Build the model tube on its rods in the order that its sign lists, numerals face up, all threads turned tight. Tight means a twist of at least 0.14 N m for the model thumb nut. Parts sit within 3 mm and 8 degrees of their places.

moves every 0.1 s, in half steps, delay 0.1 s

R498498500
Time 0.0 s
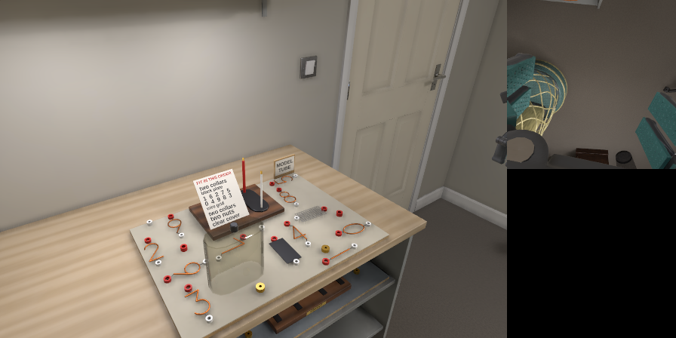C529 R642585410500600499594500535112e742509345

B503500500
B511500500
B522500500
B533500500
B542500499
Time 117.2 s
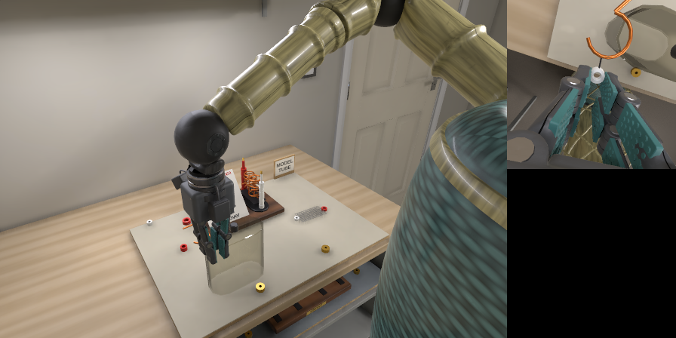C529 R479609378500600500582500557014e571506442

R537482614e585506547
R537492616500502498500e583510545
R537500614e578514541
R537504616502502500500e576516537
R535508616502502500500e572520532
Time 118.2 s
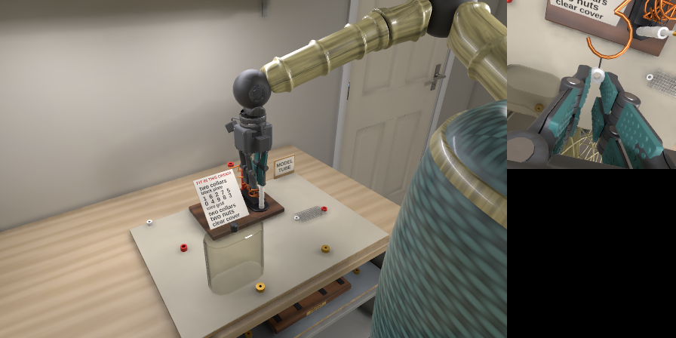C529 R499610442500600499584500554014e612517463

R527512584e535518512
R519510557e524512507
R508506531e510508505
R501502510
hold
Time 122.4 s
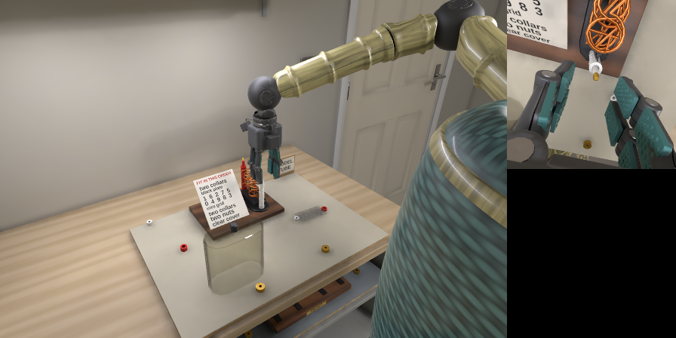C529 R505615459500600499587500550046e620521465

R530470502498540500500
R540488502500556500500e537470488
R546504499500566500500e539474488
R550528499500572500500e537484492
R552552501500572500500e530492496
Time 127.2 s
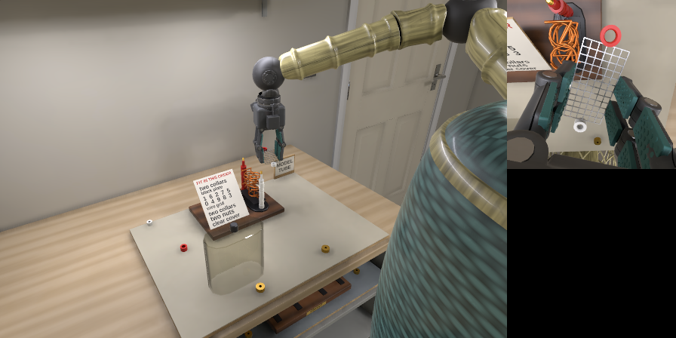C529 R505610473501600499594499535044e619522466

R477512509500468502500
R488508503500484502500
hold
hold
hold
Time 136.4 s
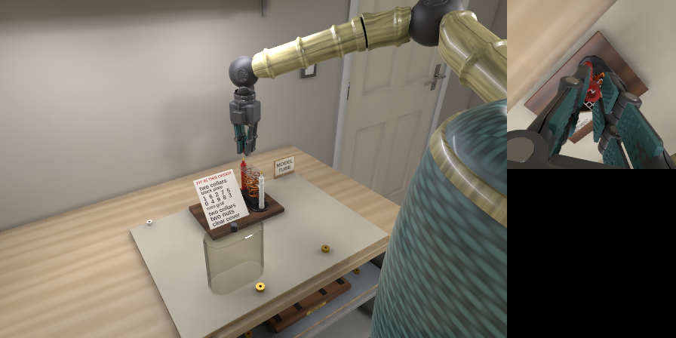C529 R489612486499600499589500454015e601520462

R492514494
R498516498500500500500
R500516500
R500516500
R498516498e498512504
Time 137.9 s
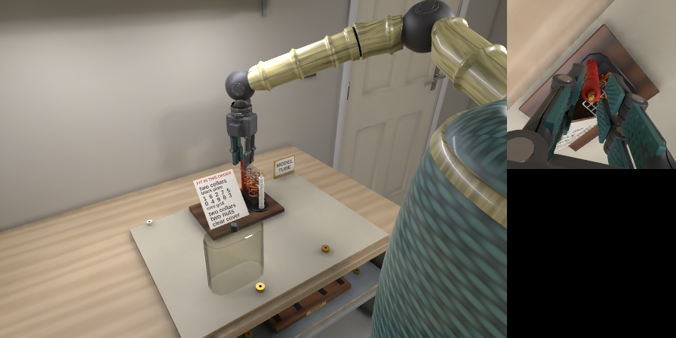C529 R488621485500600499589500454046e599524463

hold
Re505518508
R498500498e513542519
Re517550521
Re515548519
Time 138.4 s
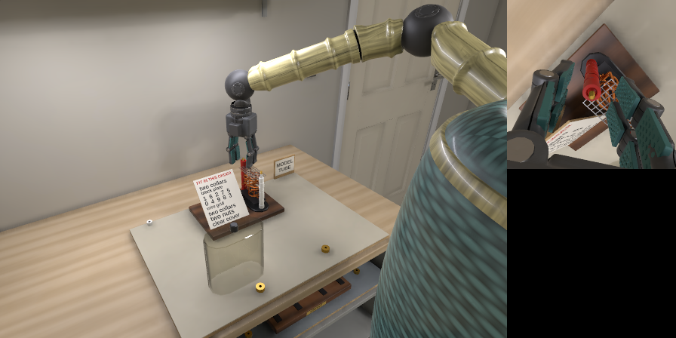C529 R487620485500600499589500454048e602531466

Re513552519
R500498500e515544515
R500484500e508518506
R496466496e500492498
R481450489e484482493
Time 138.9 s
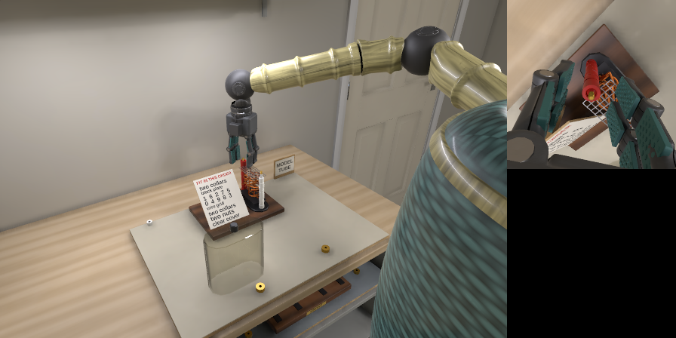C529 R487618485500600499589500454048e605538469

R461448482500500498500e465482488
R436468470e439488482
R414494459e417498477
R399506452e404508472
R395512451e400514468
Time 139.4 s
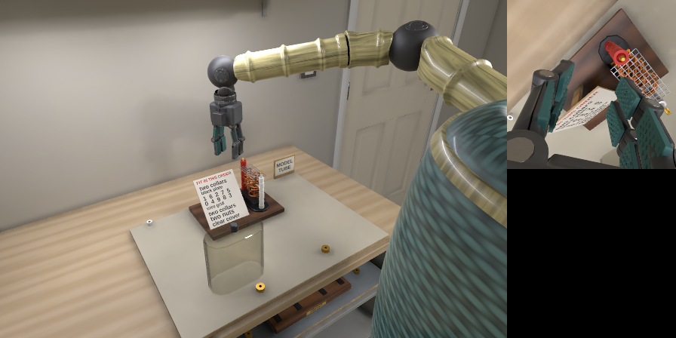C529 R472610477501600499589499454048e587536463

R397516450e402522466
R397516450e400522460
R397518452e401522454
R401524452e405526450
R411546456e415546455
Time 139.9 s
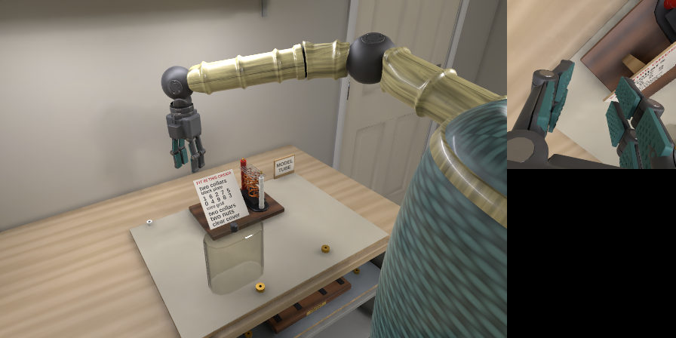C529 R443614464501600499589498454048e559543451

R424568465e428564462
R434586470e434574464
R440592472
R444588472
R449578477
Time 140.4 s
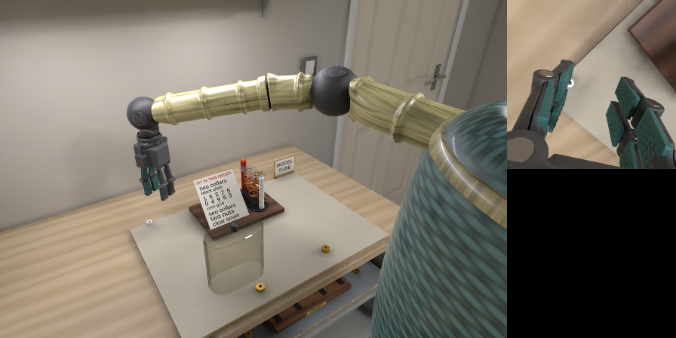C529 R424635454501600498589498454048e539560439

R465558484e462548468
R479538491
R490518497
hold
hold
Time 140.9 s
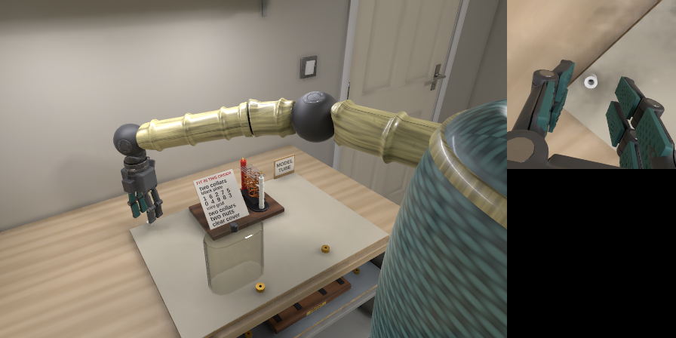C529 R416646451501600499589499454048e533568433

hold
hold
hold
R502512500
R502524500500502502500
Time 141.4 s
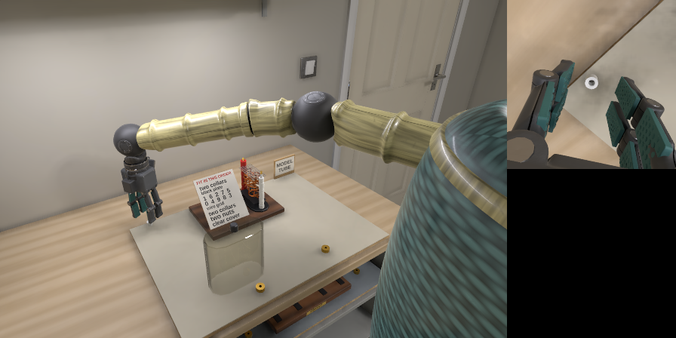C529 R417647451501600499589499454048e533568434

R500528500
R500524500
R500518498
R500512500
R500506500
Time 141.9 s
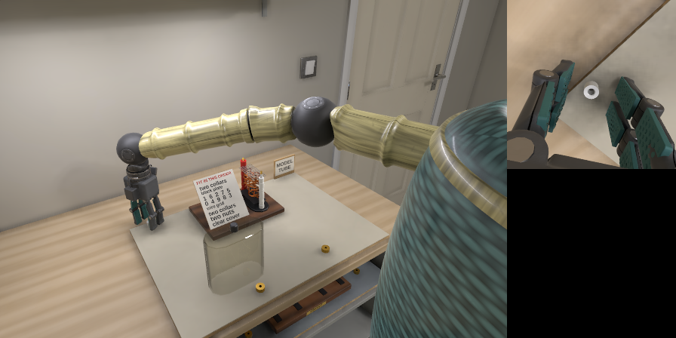C529 R417653451500600499588500453048e533571434

hold
hold
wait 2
R502500500500500500460
hold
hold
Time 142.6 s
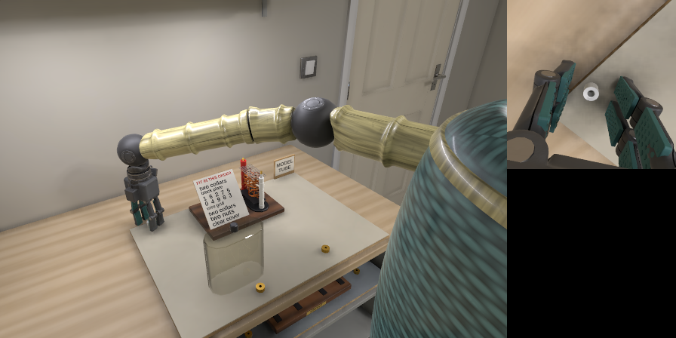C529 R417653451500600499588500453027e533571434

hold
hold
hold
R502490500
R506474502
R518452505e525470524
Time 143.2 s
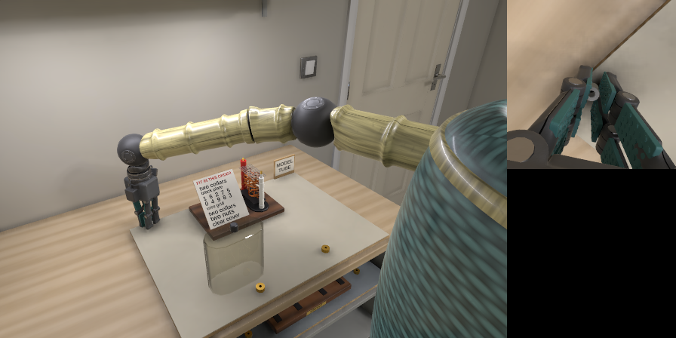C529 R417652451500600499588500453011e534569435

R536432508e544456541
R551416513e559440550
R561408514e565432550
R565406514e565428544
R565404516e570432540
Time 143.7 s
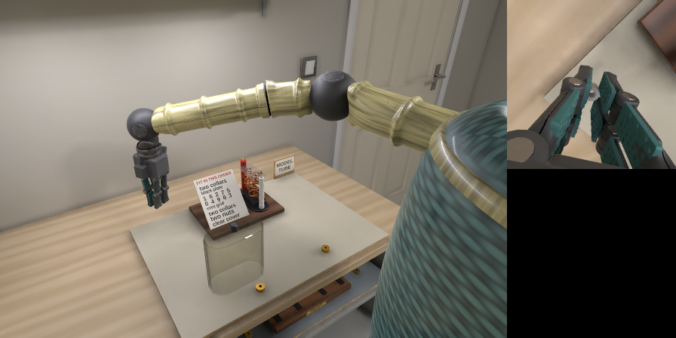C529 R429631454499600500588501453011e550552447

R573416517e574442541
R585438521e584452543
R597462524e593464546
R607480527498498498500e603472546
R614492529e609478545
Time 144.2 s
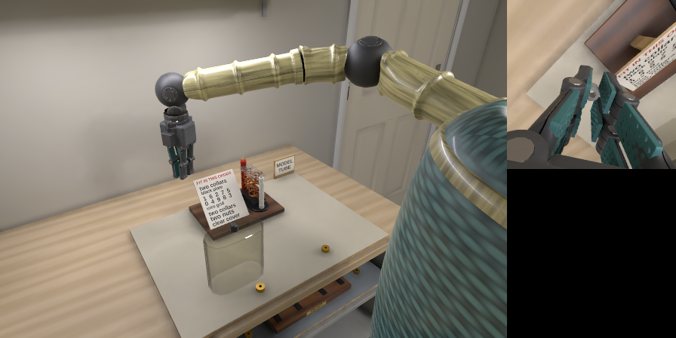C529 R452614460499600500588501453011e574540459

R616496529e610482539
R615496527e610486533
R615496527e610488529
R609496527e605490522
R601496524e597492516
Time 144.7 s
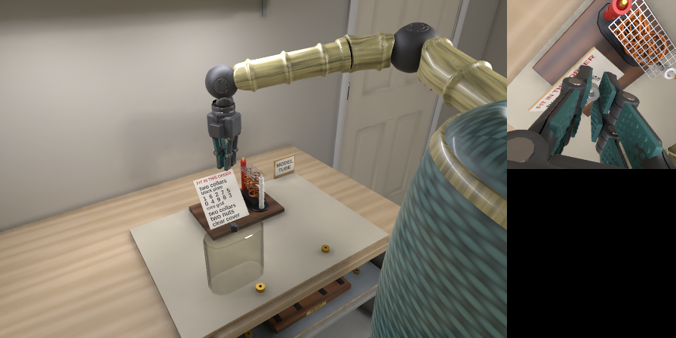C529 R483612467499600500589501454011e605535468

R581498519e575498511
R555500513
R530500508
R512500503
hold
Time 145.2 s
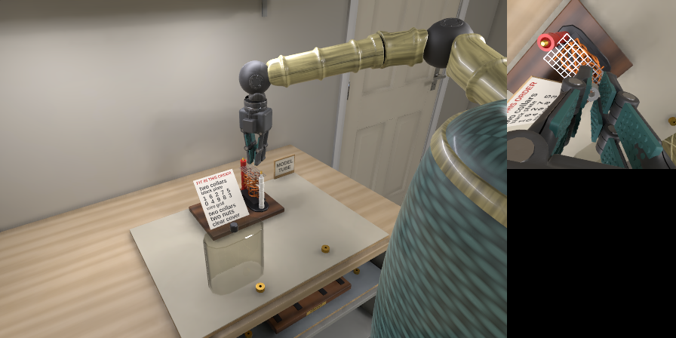C529 R499612471500600499589500454011e617534470

hold
hold
R505502482
R510506467
R512506463e512500501
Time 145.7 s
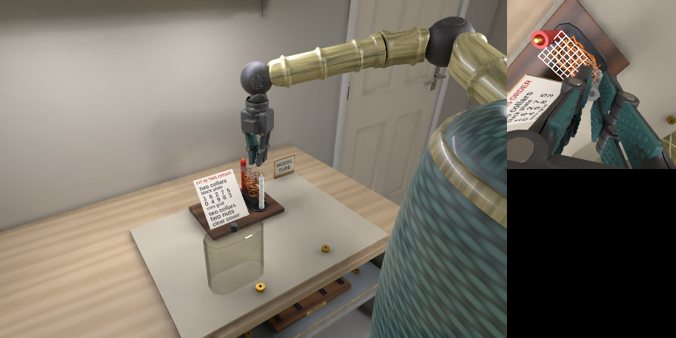C529 R500612468500600499589500454011e618533469

R510506469e510506503
R507510480
R503514490
R500516496
R498516500
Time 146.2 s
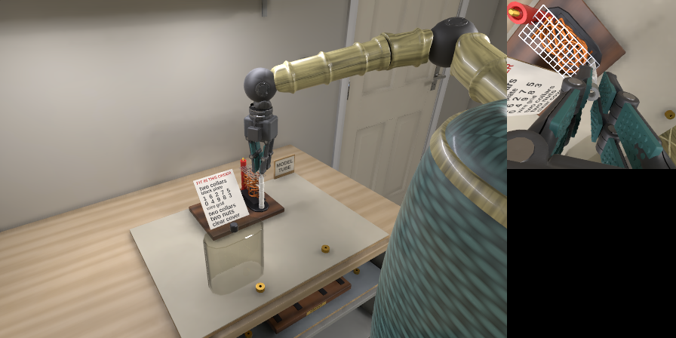C529 R502615463500600499589499454011e619535470

R500514500
R500516500
R500516500
R500516500
R500510500
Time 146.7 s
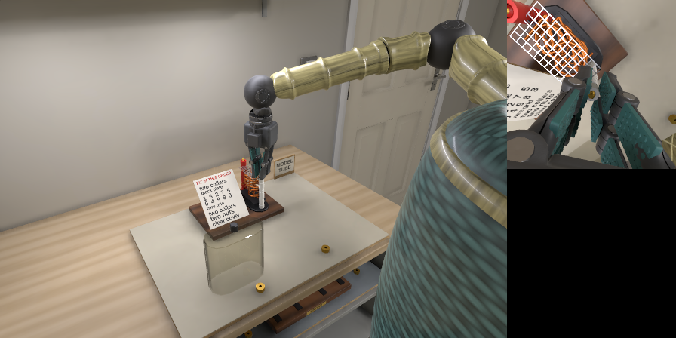C529 R502620463500600499589500454011e619536470

Re502510502
hold
hold
R500500498500500500537
R500500498
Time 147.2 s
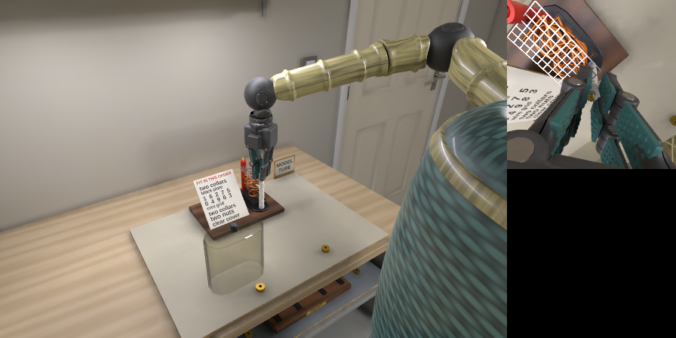C529 R502620463500600499589500454015e619537471

hold
hold
R500498500
R500482498
R502466496500496500500
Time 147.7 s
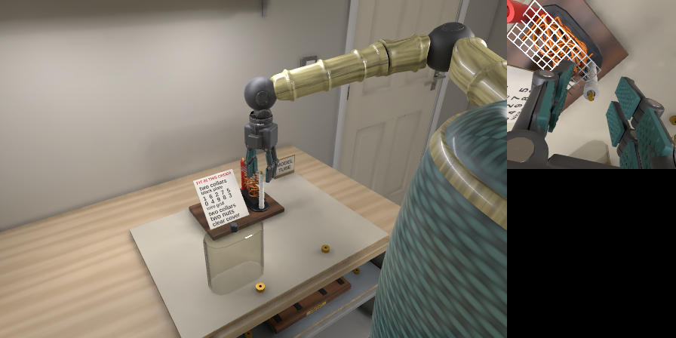C529 R502619463500600499589500454048e619536470

R511454487500486500500e516482497
R521452477500472500500e526484498
R534468464500454500500e536490498
R547492453500440500500e542502501
R554518443500430500500e546516505
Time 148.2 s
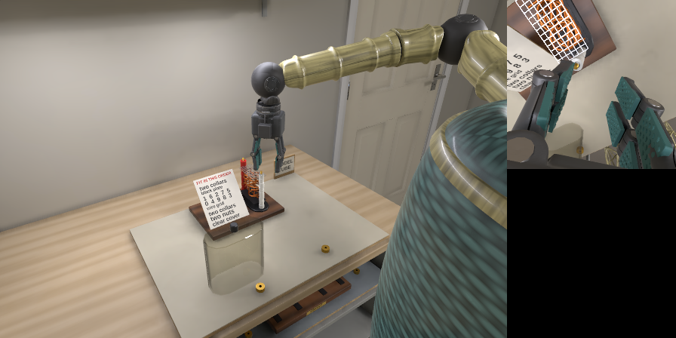C529 R509610455500600500599500486048e627533470

R556538439498424500500e546530509
R558556437498422498500e538536508
R560564440500422498500e538540508
R560568438500422498500e538542508
R560566438498422500500e536542506
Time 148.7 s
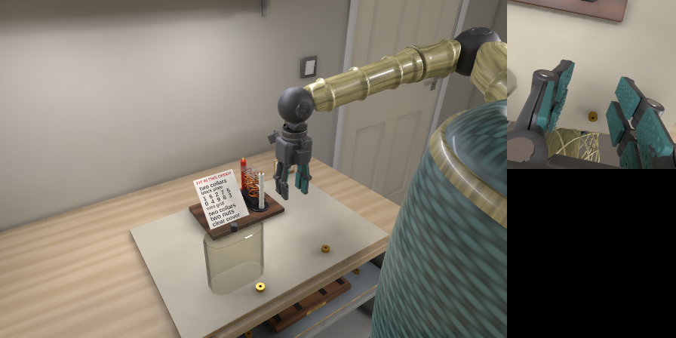C529 R526625439500600500583500556048e638542472

R560566438498422500500e532540504
R558564439500422498500e524534503
R554560443500428498500e522536503
R547554449500436500500e522532503
R536540462498452500500e514522501
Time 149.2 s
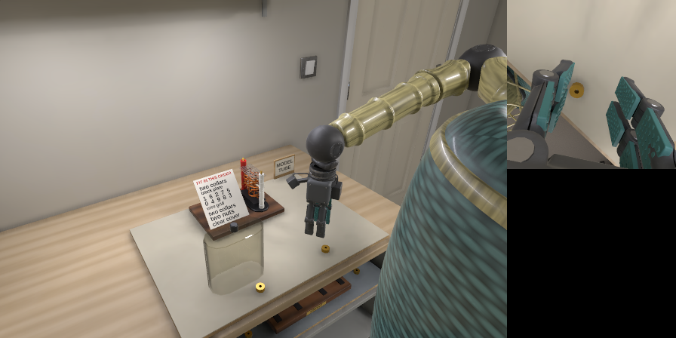C529 R541642423500600500527500596048e646553473

R523524477498470498500e506512500
R511512489500486498500
R502502494500496500500
hold
hold
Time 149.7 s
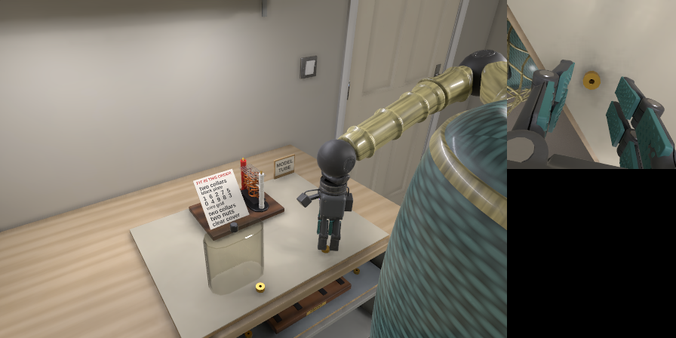C529 R544645420500600500513500599048e647554473

R496514502
R496526502
R496528500
R498524498e498522504
R500518498e498520502
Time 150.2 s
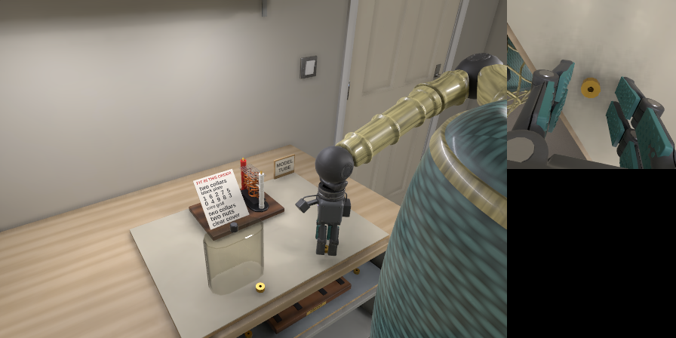C529 R543651420501600499514501599048e645558474

R500514500
R500508500
hold
R500500500
hold
R500500500500500500465
